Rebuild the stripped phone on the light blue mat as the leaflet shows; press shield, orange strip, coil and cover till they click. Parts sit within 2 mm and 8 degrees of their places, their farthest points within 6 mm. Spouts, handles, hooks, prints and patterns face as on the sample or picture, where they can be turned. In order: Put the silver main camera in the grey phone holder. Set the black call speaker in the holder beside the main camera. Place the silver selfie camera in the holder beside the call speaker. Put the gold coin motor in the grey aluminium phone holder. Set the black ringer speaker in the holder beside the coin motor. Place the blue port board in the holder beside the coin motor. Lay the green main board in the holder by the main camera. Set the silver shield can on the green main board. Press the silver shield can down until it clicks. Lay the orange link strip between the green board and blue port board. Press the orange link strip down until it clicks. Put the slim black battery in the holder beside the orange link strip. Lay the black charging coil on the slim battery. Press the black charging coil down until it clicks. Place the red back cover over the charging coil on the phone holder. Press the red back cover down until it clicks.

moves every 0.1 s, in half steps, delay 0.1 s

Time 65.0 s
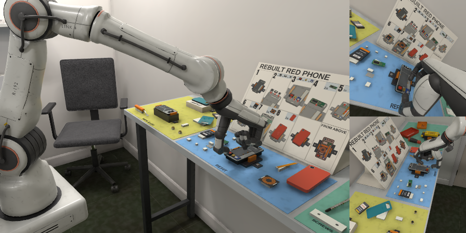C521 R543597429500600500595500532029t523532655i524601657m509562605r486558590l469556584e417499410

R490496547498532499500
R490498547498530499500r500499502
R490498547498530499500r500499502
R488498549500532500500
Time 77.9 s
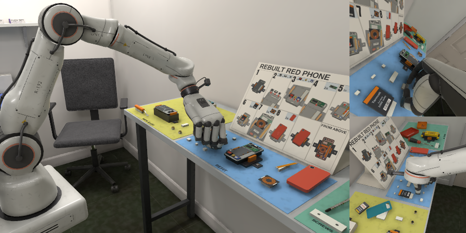C521 R527608456501600498557498418006t525546654i526586657m509561597r486557587l470557578e423504431

Rm500501497
R498492499
R498482499m500502498r499502498l500500499
R501464498
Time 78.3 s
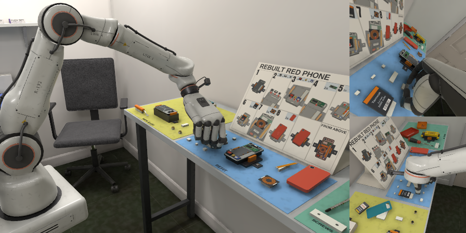C521 R527607456501600498557498418007t525546654i525586657m509562595r486558585l470558576e422504431

R508452494
R536452480
R569462464
R589478454499500502500
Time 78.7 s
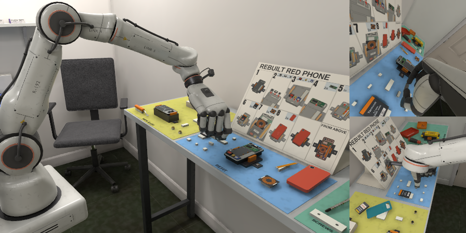C521 R535597452501600498557498418007t525546654i525586657m509563594r486559584l469558576e425505430

R592492453
R584500456498500499500
R570504462
R549508474499500497500
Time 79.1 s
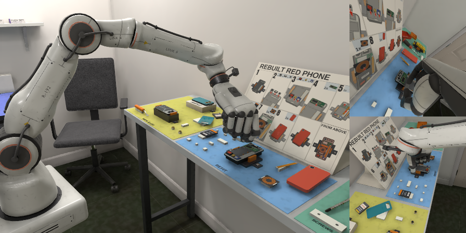C521 R554597442499600497556498417007t525546654i525586657m509563594r486559584l469558576e437512430

R528510484
R510510495
R501508498
hold
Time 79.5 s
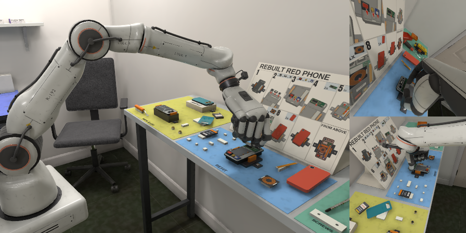C521 R557600441500600497556497417007t525546654i525586657m509563594r486559584l469558576e440514430

hold
hold
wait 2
R500502500
R500506500
